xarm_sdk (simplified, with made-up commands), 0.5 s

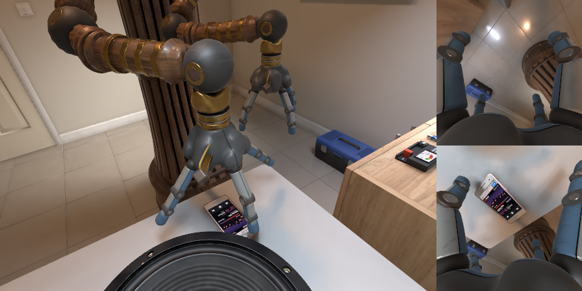R 804 -234 66, 0 0 -100, -100 -6 0, 195, tips 0 -111 179, 142 0 161, 0 109 179, -146 0 158. L 581 88 60, 0 0 -100, 0 -100 0, 195, tips 0 110 179, 110 0 179, 0 -110 179, -110 0 179. Camera 1152 -404 460, -74 37 -56, 50 86 -8
right.set_servo_cartesian([803.7, -233.7, 65.7, -180.0, -0.2, -86.8])
right.set_gripper_position(850)
right.move_thumb(0.0, -110.9, 178.6)
right.move_index(142.3, 0.4, 161.0)
right.move_middle(0.1, 108.7, 179.0)
right.move_ring(-145.6, -0.2, 157.9)
left.set_servo_cartesian([580.6, 87.6, 60.4, -179.9, 0.1, 0.0])
left.set_gripper_position(850)
left.move_thumb(0.0, 109.7, 178.8)
left.move_index(109.8, 0.0, 178.8)
left.move_middle(0.0, -109.8, 178.8)
left.move_ring(-109.8, 0.0, 178.8)

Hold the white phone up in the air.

right.set_servo_cartesian([810.1, -234.1, 58.5, -180.0, -0.3, -86.8])
right.set_gripper_position(722)
right.move_thumb(0.0, -92.7, 178.9)
right.move_index(145.5, 0.4, 158.3)
right.move_middle(0.1, 91.3, 178.8)
right.move_ring(-146.0, -0.2, 157.9)
left.set_servo_cartesian([580.4, 87.6, 60.5, -179.9, 0.1, 0.0])
